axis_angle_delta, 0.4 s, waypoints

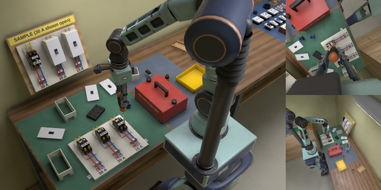R 328 191 1018, -1 0 -100, -97 25 0, 32. Base. Camera -399 664 1920, 55 -44 -71, -62 -79 1

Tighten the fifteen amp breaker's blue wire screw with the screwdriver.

position: -0.1 0.1 0.5; rotation: 0.00 0.00 1.00 4.5; gripper: 0.0
